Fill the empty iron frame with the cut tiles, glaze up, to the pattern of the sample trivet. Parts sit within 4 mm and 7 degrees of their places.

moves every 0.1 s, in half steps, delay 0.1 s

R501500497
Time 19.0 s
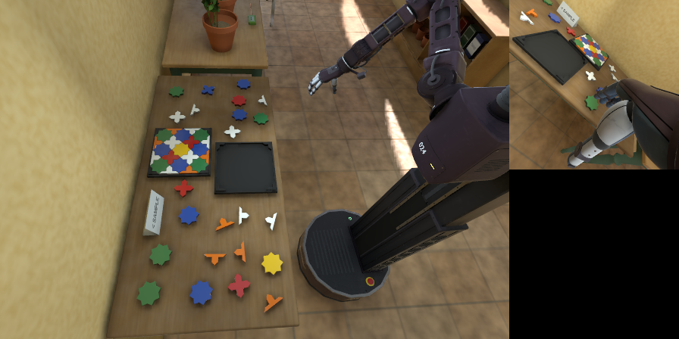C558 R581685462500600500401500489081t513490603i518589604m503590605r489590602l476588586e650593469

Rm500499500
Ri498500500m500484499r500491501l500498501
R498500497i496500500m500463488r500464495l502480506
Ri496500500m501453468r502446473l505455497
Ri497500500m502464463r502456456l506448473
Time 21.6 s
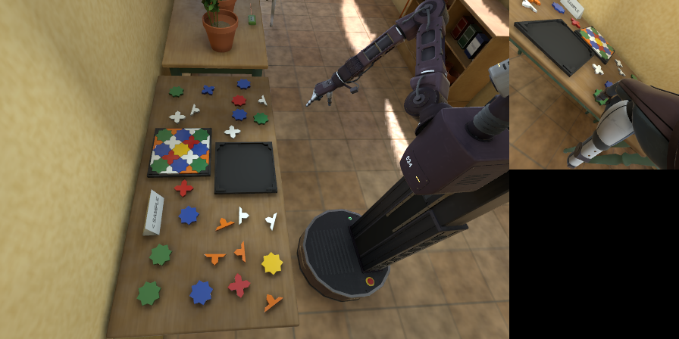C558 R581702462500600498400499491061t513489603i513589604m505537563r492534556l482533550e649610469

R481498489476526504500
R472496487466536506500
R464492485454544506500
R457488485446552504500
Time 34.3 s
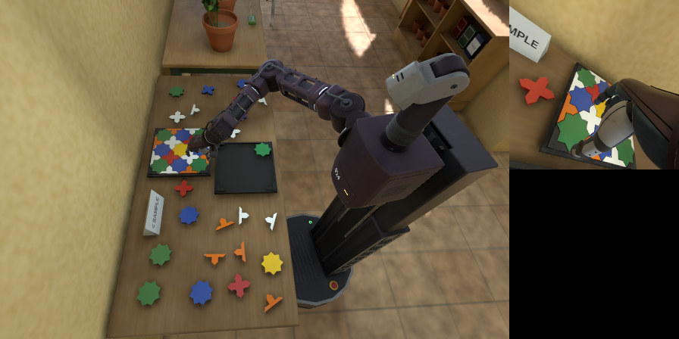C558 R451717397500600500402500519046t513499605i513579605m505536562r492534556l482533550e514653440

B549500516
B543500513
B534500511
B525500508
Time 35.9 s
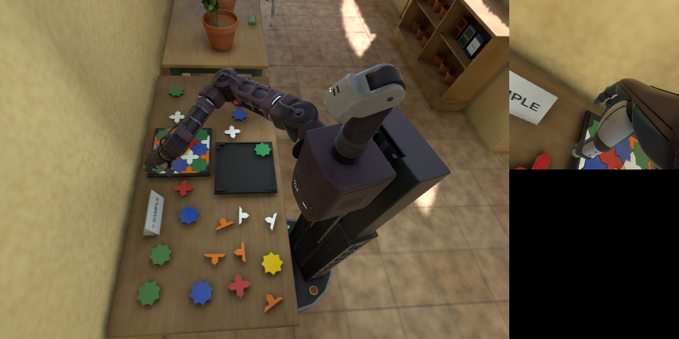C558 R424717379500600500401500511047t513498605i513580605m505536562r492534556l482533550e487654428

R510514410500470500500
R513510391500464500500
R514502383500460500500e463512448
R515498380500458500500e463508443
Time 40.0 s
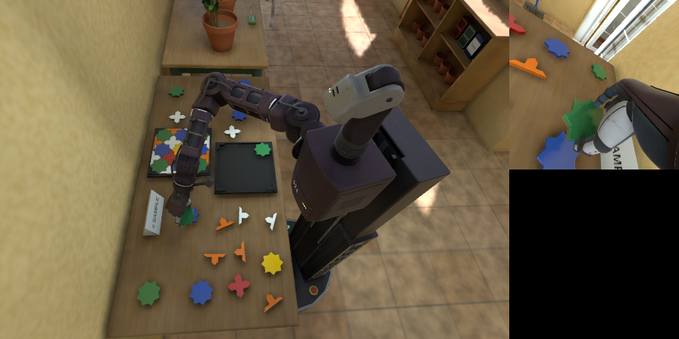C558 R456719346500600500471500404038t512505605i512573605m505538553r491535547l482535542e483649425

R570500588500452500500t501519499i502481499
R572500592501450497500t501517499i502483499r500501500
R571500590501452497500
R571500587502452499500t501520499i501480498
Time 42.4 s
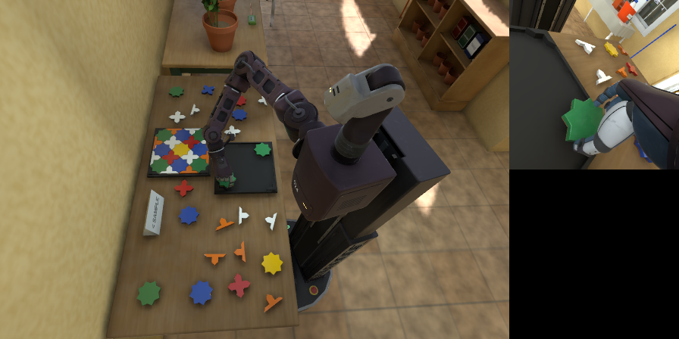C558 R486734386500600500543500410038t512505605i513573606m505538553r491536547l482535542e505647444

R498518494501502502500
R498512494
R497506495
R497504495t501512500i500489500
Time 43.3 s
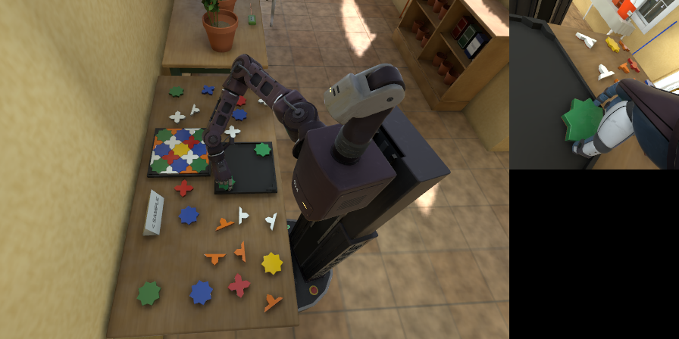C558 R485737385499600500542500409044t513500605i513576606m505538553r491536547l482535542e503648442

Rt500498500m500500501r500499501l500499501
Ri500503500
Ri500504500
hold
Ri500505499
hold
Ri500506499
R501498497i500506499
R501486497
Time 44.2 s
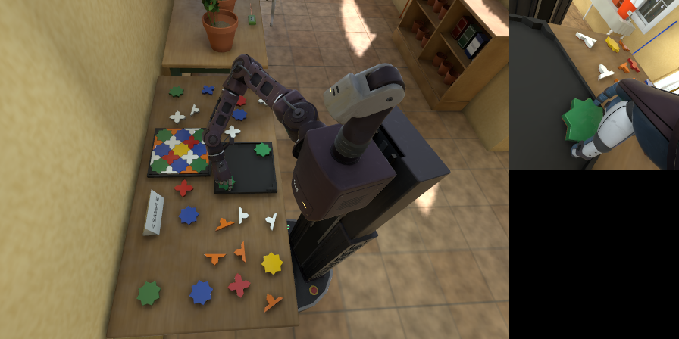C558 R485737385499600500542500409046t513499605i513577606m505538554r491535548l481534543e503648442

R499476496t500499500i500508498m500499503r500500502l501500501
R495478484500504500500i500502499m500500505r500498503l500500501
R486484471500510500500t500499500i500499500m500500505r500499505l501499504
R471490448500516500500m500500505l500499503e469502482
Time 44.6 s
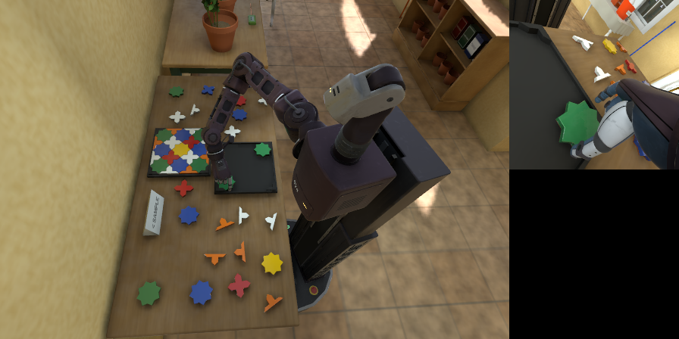C558 R484733383499600500540500408049t513498604i513583604m505537557r491534550l482534544e503647443

R458496425500524500500m500499504r500500503e450508468
R448500410500530500500l500500501e440514456
R444500400500534500500r500500502l500500501e433512446
R445500397500534500500e433512438
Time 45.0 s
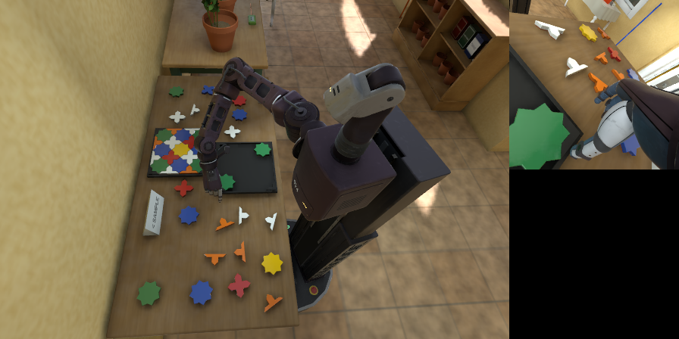C558 R474733366500600500521500402049t513498605i513582605m505536562r491534554l482533547e490650433

R445498397500534500500l501500501e436512432
R445498397498534501500l501500501e440510427
R443498399498534501500l500500501e445508423
R443498399499534503500l500500501e454518422
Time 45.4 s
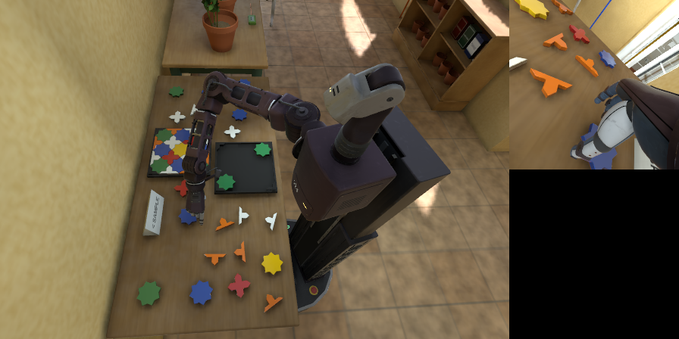C558 R462733344501600500496500400048t513498605i513582605m505536562r491534555l482533549e477652417

R442500397499534503500l500500501
R443500399501534502500
R443498399501534502500
R444498400499536503500
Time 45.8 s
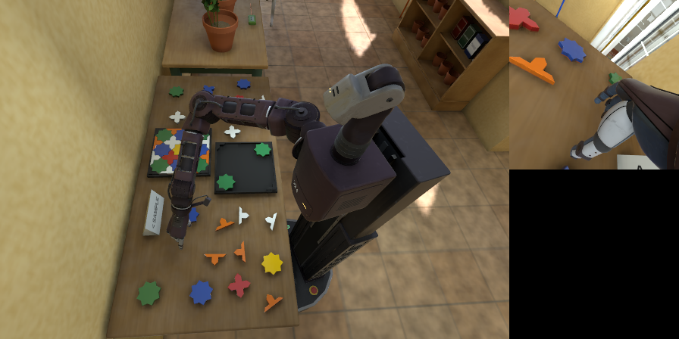C558 R451732324501600501474501403048t513498605i513582605m505536562r491534555l482533549e471657403

R444500400499536503500
R444500400499534503500
R444502400499534503500
R448508405499532503500e508516385
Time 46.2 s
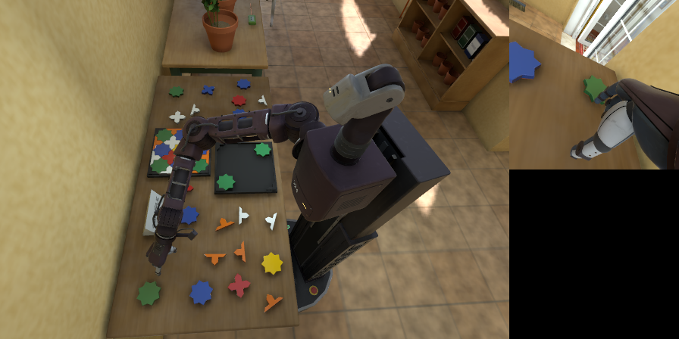C558 R437732299501600500448500415048t513498605i513582605m505536562r491534555l482533550e468664375

R454514415501528502500
R467516438501522502500
R481516464499514503500
R491510487499506503500
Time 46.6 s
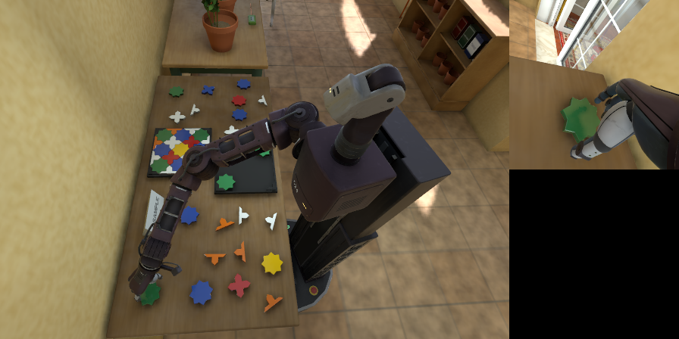C558 R429735283501600500433501426048t513498605i513582605m505536562r491534555l482533550e472667356

hold
R500500500
hold
R502502499
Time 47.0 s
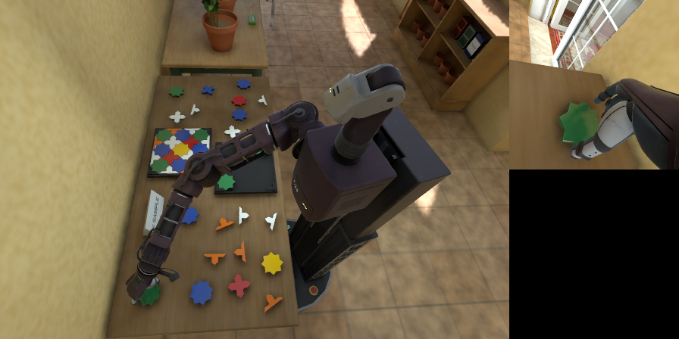C558 R428736282500600500432500427048t513498605i513582605m505536562r491534555l482533550e473667354

R503512501
R503520501t500505500i499493500
R502520499
R503514498t500505500i500494500
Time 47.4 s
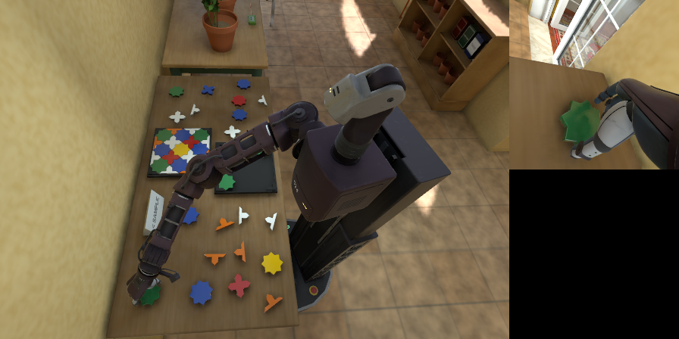C558 R428739282500600500432500427044t513500605i513578605m505536562r491534555l482533550e475670353

Rt500504500i500497500
Rt500507500i500491500
Rt501518499i501480499m500500498r500500498l501500498
R502500499t502529497i503470496m500500497
Rt502527497i503473496r500500497
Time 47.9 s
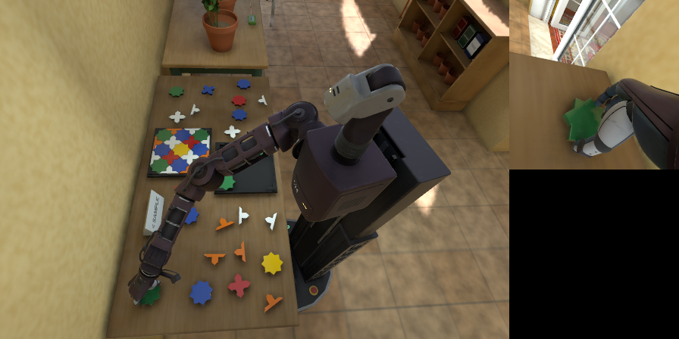C558 R428741282500600500432500427038t513504604i512573605m505536561r491534554l482533549e475670352

R503498501t501520499i502480498m500500497l500500498
R502486499t501518499i501483499m500500497r500500498
R502468499t501516499i501485499r500500498l500500498
R502446499t501516499m500500497r500500498l500501498
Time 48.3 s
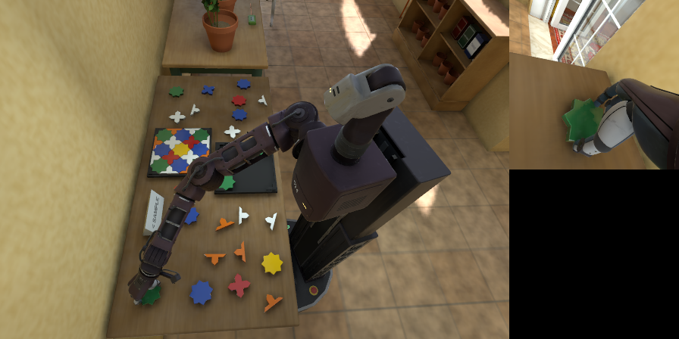C558 R428739282500600500432500427038t513504605i513572605m505536557r492534552l482533546e474668354

R502428499t501519499i501481498r500500498
R502420499t501518499i501482498m500500498r500500498l500501498e475452524
R503422501t501517499m500501498r500501498
R503440501i501483499r500501498
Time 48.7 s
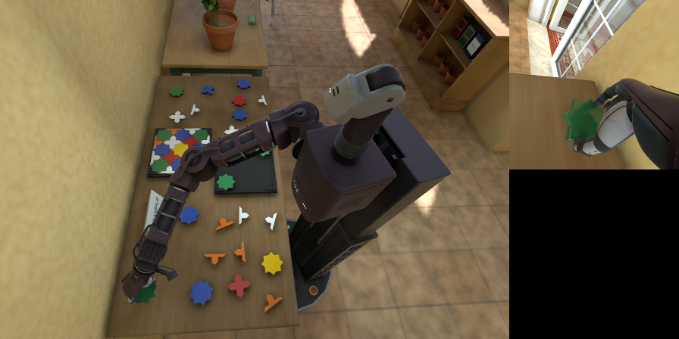C558 R428724282500600500432500427037t513504605i513572605m505536554r492534549l482534544e469659359

R503460498t500515499i501485499l500501499
R503480498t500514500i501486500m500501499r500501499
R502492499i501486499
Rr500501499
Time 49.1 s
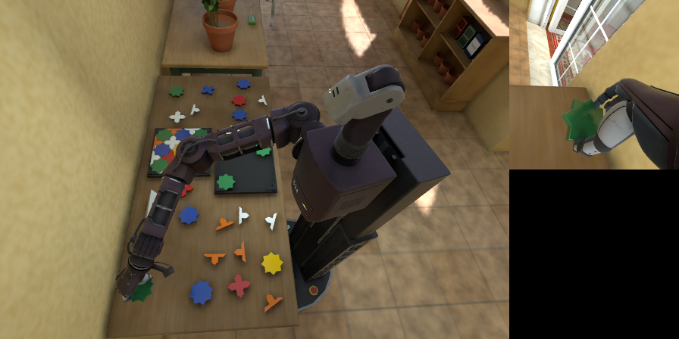C558 R428716282500600500432500427038t513504605i513572606m505538553r492535548l482535543e468657360

Rt501521498i502480497
Rt501528497i502474496
Rt502527497i502476496
R504500499t502524498i502477497
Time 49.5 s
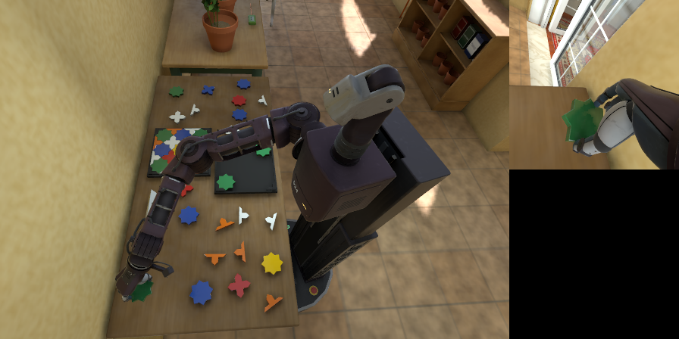C558 R428716282500600500432500427038t513504605i513571605m505538552r492536547l482535543e468657360

Rt501522498i502480498
R504498499t501519498i501482498
Rt501518499i501483499
hold
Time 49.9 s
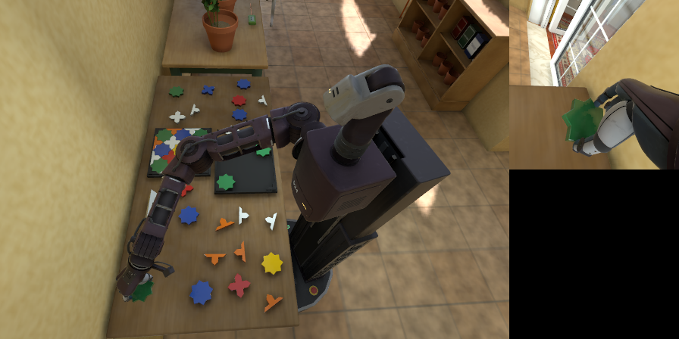C558 R428716282500600500432500427038t513504605i512572605m505538552r492536547l482535543e468657361

Rt500516499i501485499
B499497500
Rt501519499i502482498 B498490500
Ri502482498 B495479500
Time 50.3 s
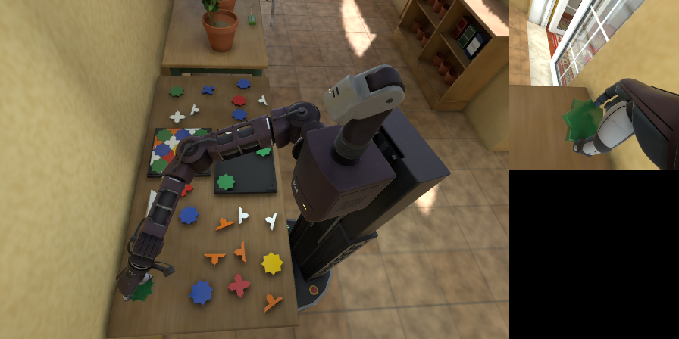C558 R428716282500600500432500427039t513504605i512572606m505538552r492536547l482535543e468657361

B492468500
Rt501518499i501483498 B490459500
Rt501517499i500484498 B489452500
Rt501516500i500485499 B488445500
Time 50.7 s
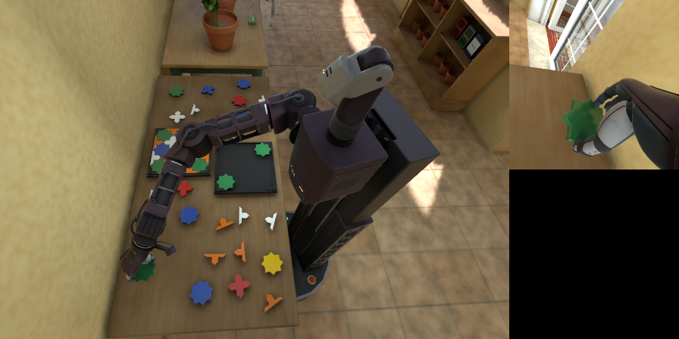C558 R427716301500600500432500427038t513504605i513572605m505538552r492536547l482535543e466657380

Rt501514499i501487499 B486441499
Rt501512500i501488500 B486439499
Rt501513500 B486441500
B487443500
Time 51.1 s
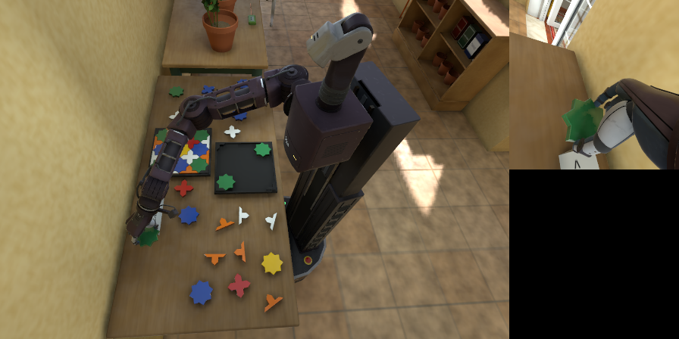C558 R425716325500600500432500427039t513504605i513572605m505538552r492536547l482535543e464657400

Rt500516500i501485499 B488448500
Rt501523498i502478497 B489454500
Rt501528496i502472495 B491462500
Rt502530495i503471494 B494472500
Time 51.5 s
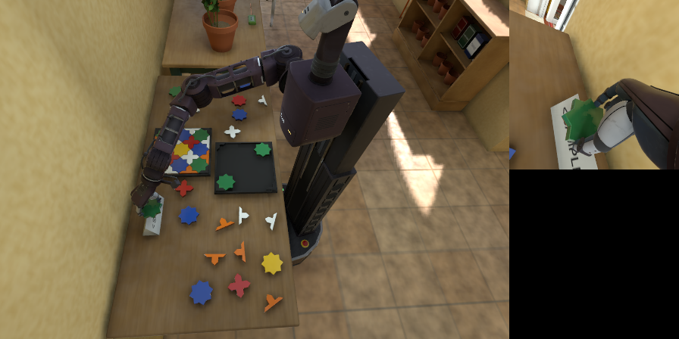C558 R423716350500600500432500427038t513504605i512572605m505538552r492536547l482535543e462657428

Rt501528496i502473495 B496482500
Rt501524497i503476496
Rt501520498i502480497
Rt500517499i502484499
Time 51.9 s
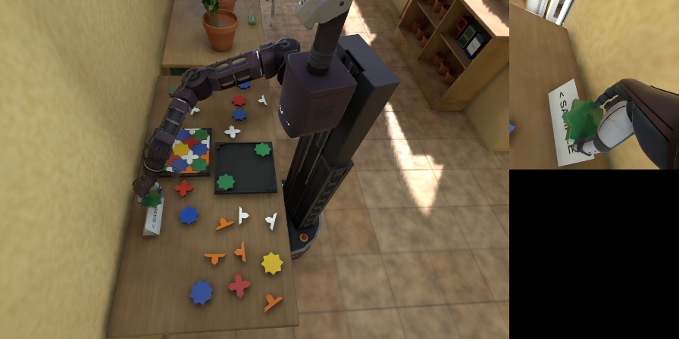C558 R423716354500600500432500427038t513504605i513572605m505538552r492536547l482535543e462657432

Rt500514499i501487499
Rt500510500i501490500
Rt500509500i501491500
Rt500508500i500492500m500500501
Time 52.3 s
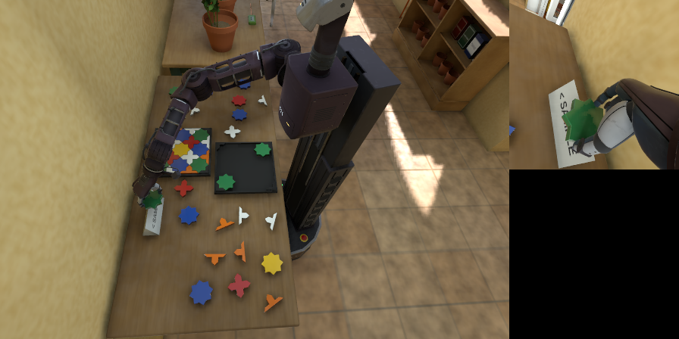C558 R422716354500600500432500427039t513504605i513572605m505538552r492536547l482535543e462657433

Rt500511500i500490500
Rt500515500i500486499
Rt500516500i501484499
R504498499500498500500t501517499i502483498
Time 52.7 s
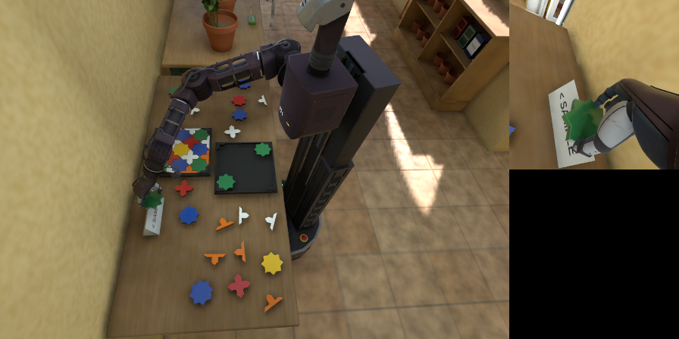C558 R422716354500600500432500427039t512504605i512573605m505538553r492536547l482535543e462657433

R514500503500492500500t501519499i502481498m500500499
R526502507500482500500t501523498i502478497
R548506514500464500500t501521498i501480498
R569510522500448500500t501520498i501481498
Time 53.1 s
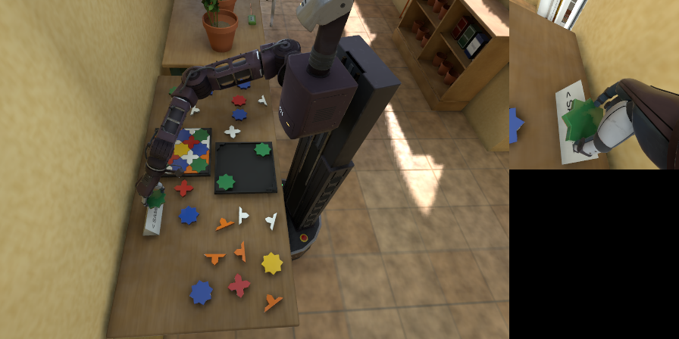C558 R428717356500600500444500417038t512504605i513572605m505538552r492536547l482535543e461657438

R584510526500438500500t501518499i501482499
R592510528500432500500t501516499i501484499
R594506527501430497500t501514499i501486499
R594500527501428497500t501516500i502484499e499496532
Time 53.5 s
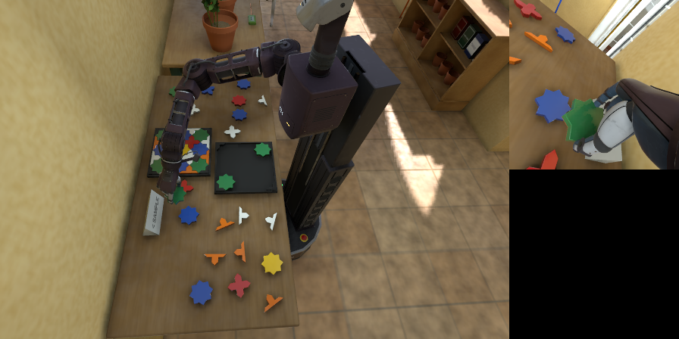C558 R447719362500600500490500401038t513504605i512572605m505538552r492536547l482535543e461658448

R594498527500428500500t501517499e500498522
R595498529500426500500t500516500
R594498527501428497500t501519499i501482498
R594498527501428497500t501520499i501481498
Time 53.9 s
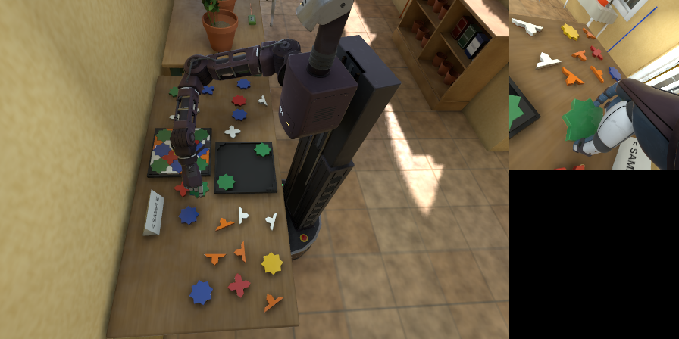C558 R467719369500600499543500410038t513504605i513572605m505538552r492536547l482535543e461659453

R594500527502428499500t501524498i501477497
R594500527502428499500e500504486
R594498527502428499500e499502477
R594498527502428499500e501506468
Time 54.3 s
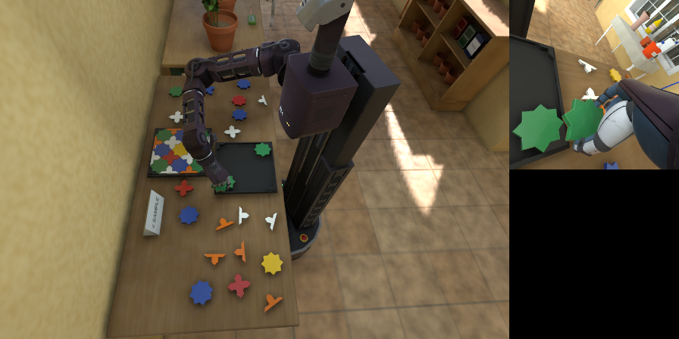C558 R484719375500600500579500439038t513504605i512572605m505538552r492536547l482535543e461660451

R594500527502428499500e502508463
R595506529502428499500e504510455
R597528528502426499500t501522498i502478497e510522446
R594546527500428500500e519534437
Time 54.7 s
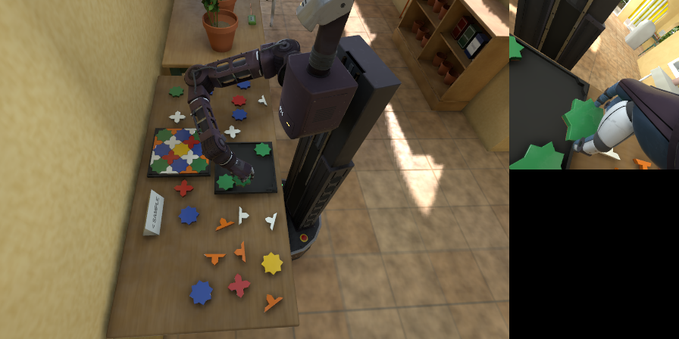C558 R504720381500600500599500488038t513504605i512572605m505538552r492536547l482535543e462662444

R587550524500434500500e523536437
R576546522502442499500e524532439
R557534518502456499500t501521498i503479498e520522451
R534518509500474500500e511504466
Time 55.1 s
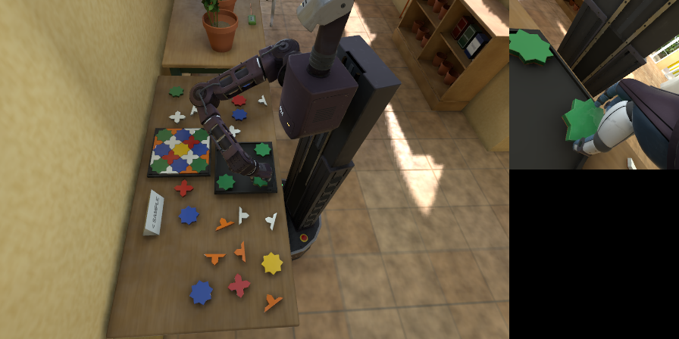C558 R523732387500600500592500538038t513504605i512572605m505538552r492536547l482535543e468670428

R517508503i502480498e504496481
Rt501522498i501479497e501498494
R500498500500500500500t501521498
Rt501520498i502480497
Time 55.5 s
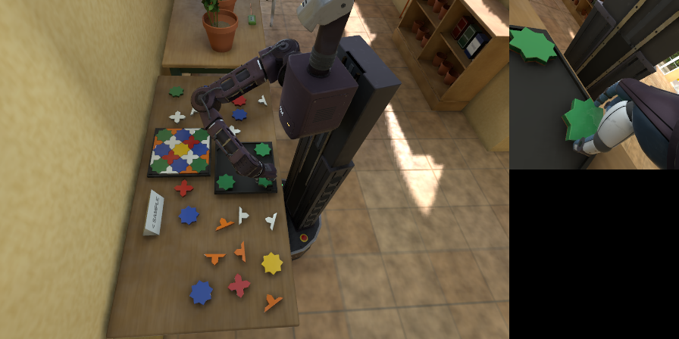C558 R525733388500600500590500543038t513505605i512572605m505538552r492536547l482535543e468670426

hold
Rt501518499i502483499
Rt501515499i501486499
R500500500t500512500i500489500
hold
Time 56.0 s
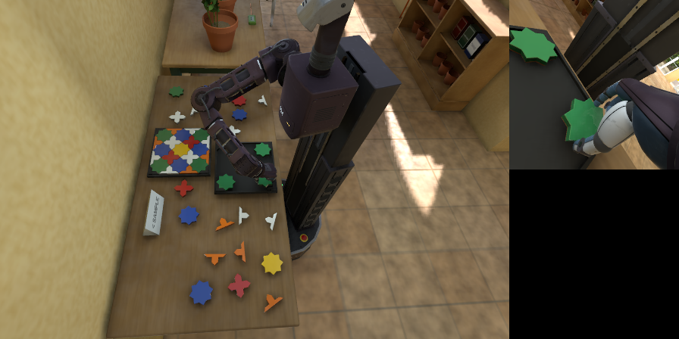C558 R525733388500600500590500543039t512504605i513573605m505538552r492536547l482535543e468670426

Rt500511500i500489500
Rt501515499i501486499
Rt502521499i502480498
R502506499t502524498i502477497
R503516498t501522498i501479497
R506518498t501520498
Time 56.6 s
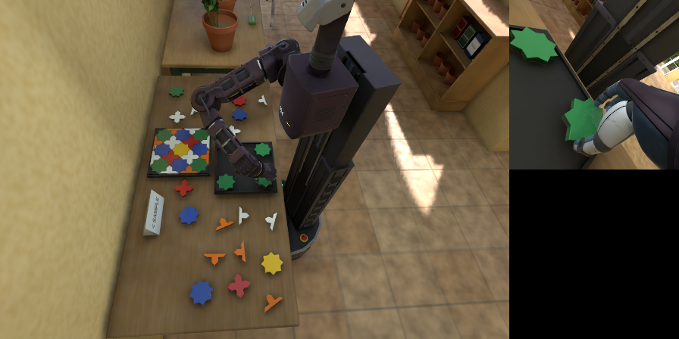C558 R525734388500600500590500543038t513505605i513572605m505538552r492536547l482535543e468670426

R506514498t501519499i501480498
R505510497t501518499i502483499
R506506494t501515499i502485499
R504504495t500508500i501492500
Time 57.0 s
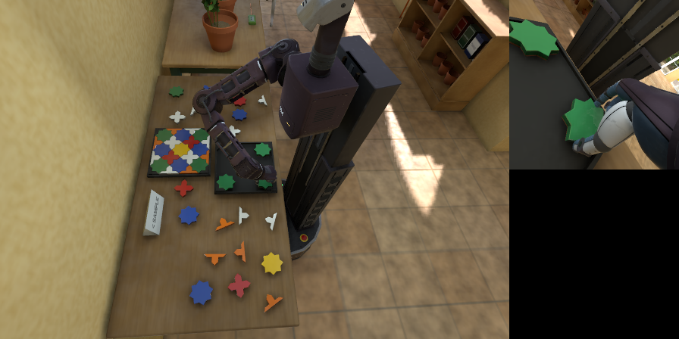C558 R525737387500600500590500543038t513504605i512572605m505538552r492536547l482535543e470672425

Rt499500500i499500500
Rt500498500i499502500
Rt500496500i499504500
Rt500495500i500506500m500499502r500500501l500500501
Ri500506500m500500505r500497503l501498504
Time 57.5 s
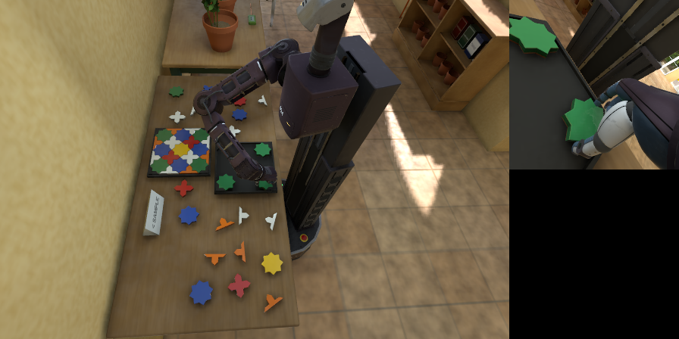C558 R526737387500600500590500543045t513500605i512576605m505538553r492536547l482535543e470673425

Rt500499500i501504500m500500505r500498505l500499503
Ri501504499m500500505r500499503l500498504
Ri501505499m500500504r500500502l500500503
Rm500499504r500499502
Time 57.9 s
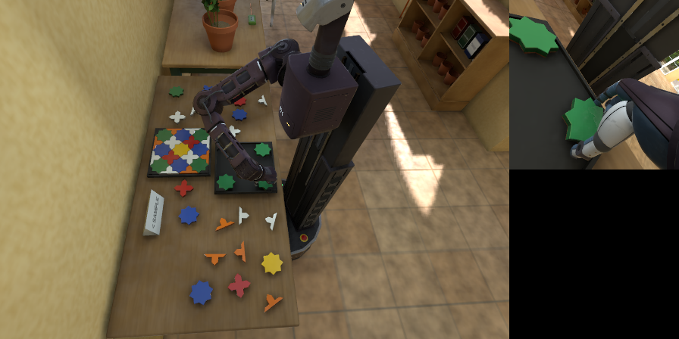C558 R525737387500600500590500543046t513498605i513577606m505537559r492534551l482533547e470673425

Ri500505499m500499503r500500502l500500501
Ri500506499r500500502l500500501
Rm500500501
R503492501i500506499r500500502
R503480501i500507499l501499501
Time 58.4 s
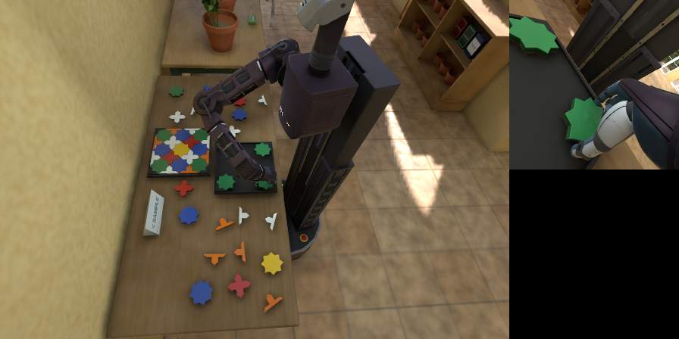C558 R525737387500600500590500543046t513499605i513578605m505537562r492533554l482534549e470672425

R495476503501504502500t500511500i499494500
R484480513501512502500t500503500i500494501
R466488529500526500500t500511501i500485502m500500499r500501499l500500499
R444496549500544500500t500503500i500495500m500500501r500501500l500500501
